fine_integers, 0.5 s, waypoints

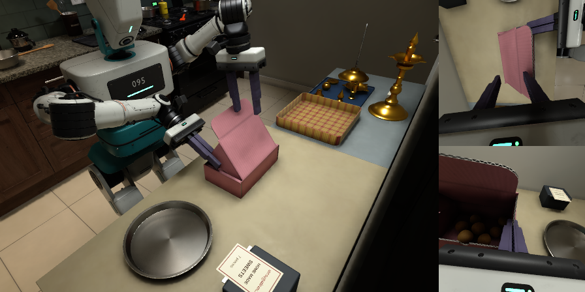R 487 7 91, 88 7 -47, 9 -100 1, 2. L 498 129 224, 17 1 -99, -98 -11 -17, 58. Camera 923 -416 613, -56 56 -60, 73 68 -5
48699,715,9054,-26544,-1240,-16048,197,49834,12894,22371,-22403,20136,-1776,5768

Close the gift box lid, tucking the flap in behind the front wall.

48711,742,8985,-26570,-1236,-15950,0,47738,12409,18642,-22484,20807,-1164,5776
